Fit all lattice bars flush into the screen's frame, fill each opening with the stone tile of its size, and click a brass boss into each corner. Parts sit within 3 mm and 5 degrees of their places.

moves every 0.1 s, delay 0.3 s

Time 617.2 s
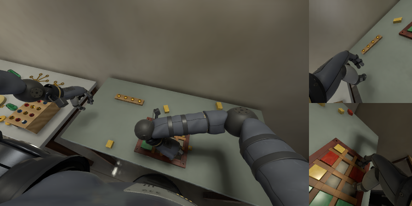C553 R518647292500600500596500473062t515508624i524585625m506585625r490540566l479539559e568583296 L416619336500600500456500410025t515473625i524433625m506433625r490460566l479461560e387502279

R556495513499490500500e541451499
R561498514499489500500e549468488
R562499514500488500500e551477481
R561500514500488500500e548479477
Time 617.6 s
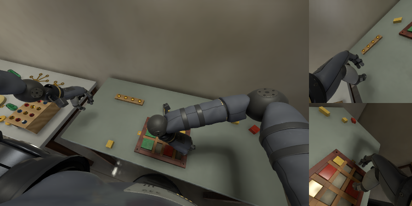C553 R535641296500600500599500484062t515508624i524585625m506585625r490540566l479539559e581563298 L416619336500600500456500410025t515473625i524433625m506433625r490460566l479461560e387502279

R561500514500489500500e546478473
R560500514500489499500e547484468
R560500514500488499500e545488463
R561500514500488500500e541492459
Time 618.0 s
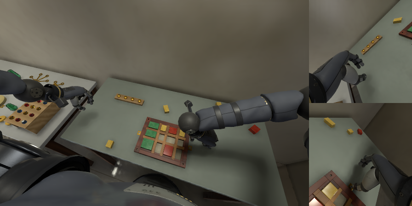C553 R561641303499600500600501502062t515508624i524585625m506585625r490540566l479539559e602553289 L416619336500600500456500410025t515473625i524433625m506433625r490460566l479461560e387502279

R562499515501488500500e540499453
R561500515501488499500e537506450
R561500514500488499500e531505451
R561500514500489500500e524502455
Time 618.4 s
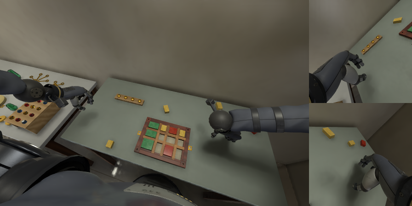C553 R588641309499600500598501520062t515508624i524585625m506585625r490540566l479539559e621550270 L416619336500600500456500410025t515473625i524433625m506433625r490460566l479461560e387502279

R560500515501489500500e519503459
R560501515501488499500e515503464
R556503513500489499500
R550504512501491500500
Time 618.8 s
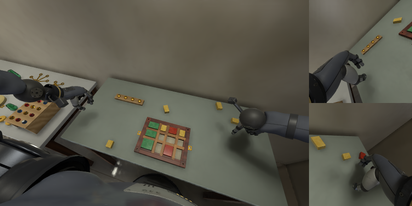C553 R614641316499600500593501536062t515508624i524585625m506585625r490540566l479539559e632552251 L416619336500600500456500410025t515473625i524433625m506433625r490460566l479461560e387502279

R539509510501492500500
R526515507500494500500
R514515505500496500500
hold
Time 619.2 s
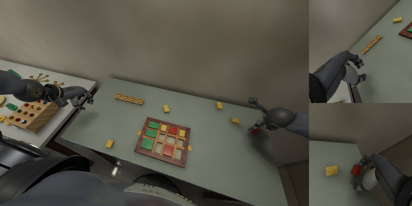C553 R636643321500600500587500550062t515508624i524585625m506585625r490540566l479539559e635553242 L416619336500600500456500410025t515473625i524433625m506433625r490460566l479461560e387502279

hold
hold
hold
R500508501t500506500i500495500m500495500
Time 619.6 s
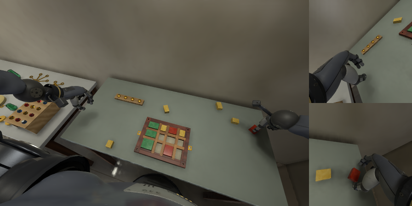C553 R639647322500600499585501553062t515508624i524585625m506585625r490540566l479539559e635554243 L416619336500600500456500410025t515473625i524433625m506433625r490460566l479461560e387502279

R500516501501499499500
R500516500i500495500m500495500
R500511500t500504500i500495500m500495500
R500505500t500504500i500495500m500495500
